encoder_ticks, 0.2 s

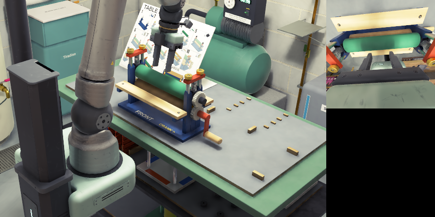R joints 2 10 17 111 0 71 15, 410 100 217, -20 0 -98, 0 -100 0, 50. Torso joints 526. Base. Camera -645 -963 904, 62 61 -50, 71 -70 2
2068,2157,2241,3314,2051,2853,2221,50,526,0,0,2048

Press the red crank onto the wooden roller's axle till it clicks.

2070,2134,2240,3267,2058,2925,2216,55,526,0,0,2048
